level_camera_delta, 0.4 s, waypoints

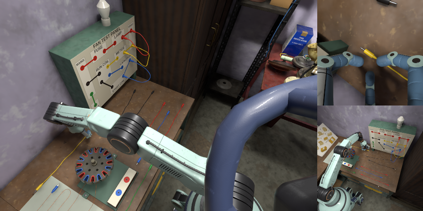R -332 812 495, 16 94 31, -43 35 -83, 27, tips 0 -21 133, 19 10 132, -19 11 133. Base. Camera 852, 4 77 63, 100 -5 0

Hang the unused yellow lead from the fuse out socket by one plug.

R509538514501496500499t500500500i500500500m500500500 B500500500
